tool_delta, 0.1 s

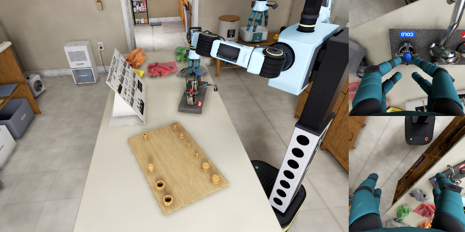R 452 399 1337, 0 100 0, -70 0 -71, 112, tips 19 -66 131, 19 66 131, -19 66 131, -19 -66 131. L 98 630 1285, 0 100 0, -23 0 -97, 21, tips 18 18 131, 19 -19 131, -19 -19 131, -19 19 131. Base. Camera 767, -2 61 80, 100 4 0

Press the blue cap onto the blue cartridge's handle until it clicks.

R500500500500500500500 L499500496500500500501t500500500i500501500m500499500r500501500 B500500500
